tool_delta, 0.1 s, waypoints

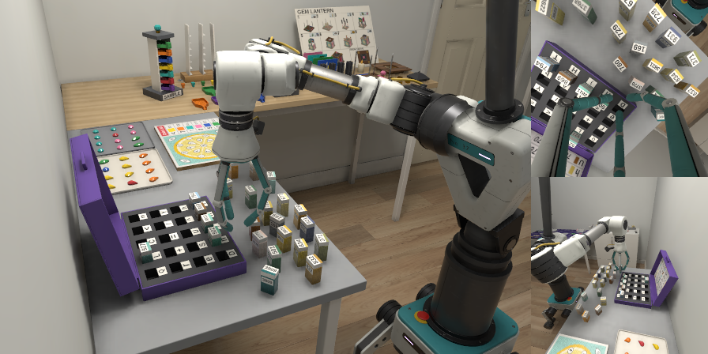R -45 505 717, -1 100 -1, 52 0 -85, 31, tips 0 -21 200, 19 11 200, -19 11 200. Base. Camera 594, 1 49 87, 100 -3 0

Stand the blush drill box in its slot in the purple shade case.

R547514510500501497499t500500500i499499499m501500500 B500500500
